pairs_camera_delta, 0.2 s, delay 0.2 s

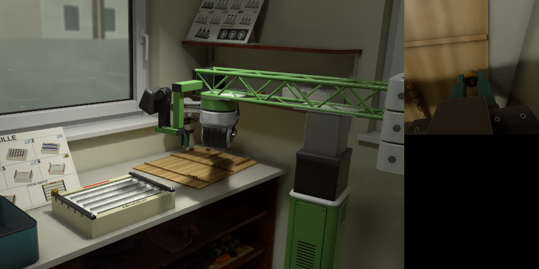R -99 56 2276, -3 97 26, -85 -16 51, 23. Base. Camera 678, 3 -97 -25

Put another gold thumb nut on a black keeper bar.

position x=-56 y=-4 z=-86 rotation rx=-0.1 ry=-14.7 rz=-3.5 grip=-23 | base forward=+0 left=+0 turn_left=+0.0
